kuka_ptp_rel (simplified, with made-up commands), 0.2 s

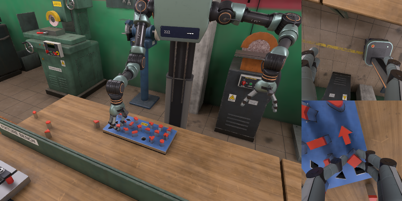R joints 26 -1 67 -1 -91 25, 562 -229 53, 3 0 -100, 91 -42 2, 15, tips 0 -16 145, 12 16 146, -12 16 146. L joints -23 84 112 -105 71 -67, 370 466 190, 0 0 -100, 0 -100 0, 126, tips 0 75 145, 12 -74 147, -12 -74 147. Torso joints 909. Base. Camera 1303 161 730, -82 -23 -53, -28 96 0

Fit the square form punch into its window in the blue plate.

R: PTP_REL {A1 0.06, A2 0.04, A3 -0.93, A4 0.03, A5 0.87, A6 -0.01}
R: GRIP(0.1)
